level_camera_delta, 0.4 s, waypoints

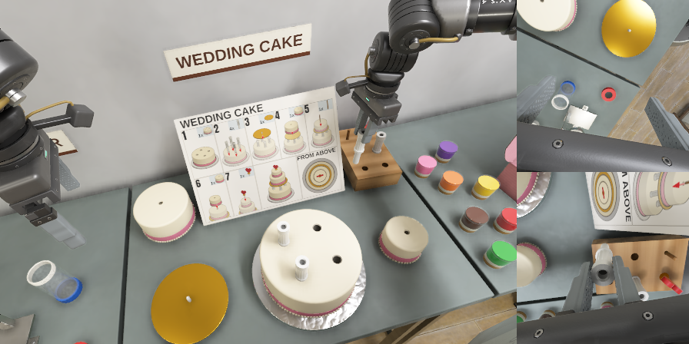R 220 502 550, -10 99 -2, -31 -1 95, 24. L -314 350 253, 0 100 0, 45 0 -89, 110. Base. Camera 704, -6 75 66, 100 8 0

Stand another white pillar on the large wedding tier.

R448475354499466499476 L499500500 B500500500
